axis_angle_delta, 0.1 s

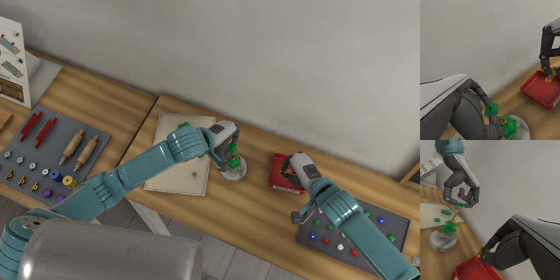R 491 -92 1021, 11 41 -91, 75 56 34, 0, tips 15 37 124, 17 54 125, 6 45 63. L 484 61 1032, 2 -21 -98, -100 1 -2, 11, tips 18 -28 107, 18 -64 108, 6 -44 66. Base. Camera 68 -161 2038, 37 25 -89, 45 -89 -7

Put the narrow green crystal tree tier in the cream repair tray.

right position: 0.0 0.0 0.0; gripper: 0.1; thumb: 0.1 0.9 -0.3; index: 0.1 -0.9 -0.4; middle: 0.0 0.0 0.0
left position: 0.0 2.3 1.4; rotation: 0.38 0.92 -0.10 0.1; gripper: 0.0; thumb: -0.1 -0.4 -0.2; index: 0.1 0.7 -0.3; middle: 0.0 0.0 -0.2
base: 0.0 0.0 0.0
